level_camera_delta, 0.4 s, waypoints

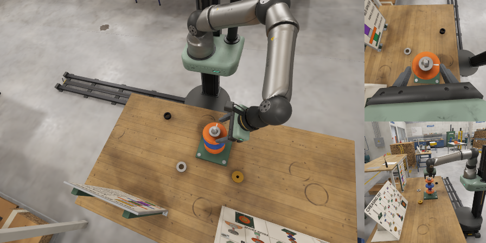R 44 618 253, -58 81 13, 21 0 98, 75. Base. Camera 1632, -15 89 43, 99 16 0

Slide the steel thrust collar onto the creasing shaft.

R453474504500467503500 B500500500
